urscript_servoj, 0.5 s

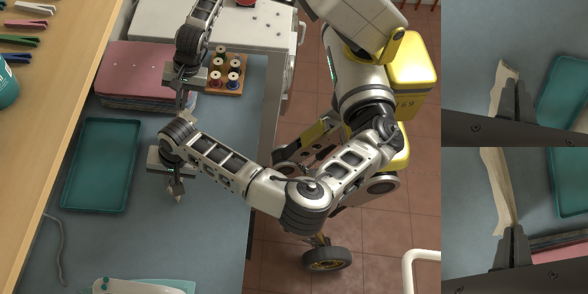R joints 104 18 -93 86 -84 78 -15, 497 4 148, 20 18 -96, 98 -11 18, 2. L joints 119 43 -116 90 -75 76 -55, 523 235 149, 19 -2 -98, 98 -11 19, 3. Torso joints 363. Base. Camera 402 725 1089, -1 -53 -85, -100 4 -2
servoj([1.8099, 0.3086, -1.6248, 1.5067, -1.4707, 1.3617, -0.2675]) # right
rq_move(249) # right
servoj([2.0787, 0.7573, -2.0254, 1.5672, -1.3156, 1.3313, -0.9595]) # left
rq_move(249) # left
set_torso([0.363])
set_base([0.000, 0.000, 0.0000])

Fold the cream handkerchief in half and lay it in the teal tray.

servoj([1.7536, 0.2563, -1.7070, 1.3679, -1.7072, 1.1930, -0.3240]) # right
rq_move(248) # right
servoj([1.9407, 0.6834, -2.0137, 1.4140, -1.4881, 1.0691, -0.9746]) # left
rq_move(247) # left
